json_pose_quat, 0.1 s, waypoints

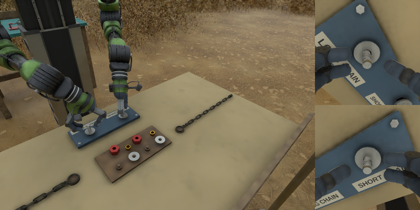R 378 -83 905, 2 4 -100, -42 -91 -4, 38, tips 0 -28 129, 12 27 131, -12 27 131. L 377 67 905, 3 -3 -100, 81 -59 4, 38, tips 0 28 129, 12 -27 131, -12 -27 131. Base. Camera 932 -235 1411, -59 53 -60, 65 76 3
{"right": {"position": [0.378, -0.083, 0.905], "rotation": [0.021, -0.976, 0.215, -0.004], "gripper": 0.038, "thumb": [0.000, -0.028, 0.129], "index": [0.012, 0.027, 0.131], "middle": [-0.012, 0.027, 0.131]}, "left": {"position": [0.377, 0.067, 0.905], "rotation": [0.020, 0.892, 0.452, 0.009], "gripper": 0.038, "thumb": [0.000, 0.028, 0.129], "index": [0.012, -0.027, 0.131], "middle": [-0.012, -0.027, 0.131]}, "base": [0.000, 0.000, 0.000]}

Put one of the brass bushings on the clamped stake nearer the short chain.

{"right": {"position": [0.394, -0.075, 0.933], "rotation": [0.019, -0.989, 0.146, -0.004], "index": [0.012, 0.026, 0.131], "middle": [-0.012, 0.026, 0.131]}, "left": {"position": [0.423, 0.077, 0.928], "gripper": 0.031, "thumb": [0.000, 0.026, 0.129], "index": [0.012, -0.025, 0.130], "middle": [-0.012, -0.025, 0.130]}}
